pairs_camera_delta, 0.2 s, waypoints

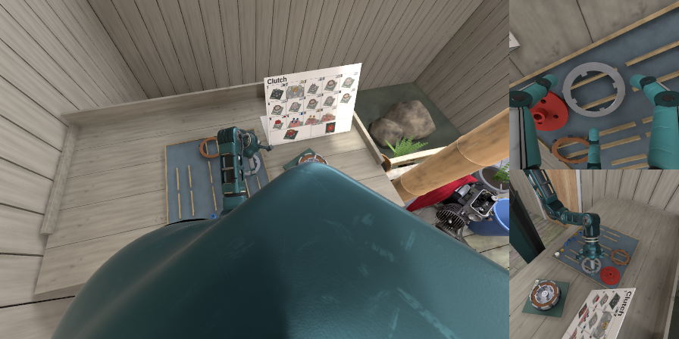R -32 -40 836, 0 46 89, -65 68 -35, 122, tips 0 -70 153, 60 35 153, -60 35 152. Base. Head -53 63. Camera 776, 0 -46 -89

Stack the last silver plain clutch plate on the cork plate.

position x=+0 y=+2 z=+4 rotation rx=+0.0 ry=+0.0 rz=+0.1 grip=+1 thumb thumb_x=+0 thumb_y=+0 thumb_z=+0 index index_x=+0 index_y=+0 index_z=+0 middle middle_x=+0 middle_y=+0 middle_z=+0 | base forward=+0 left=+0 turn_left=+0.0 | head pan=+0.1 tilt=+0.0
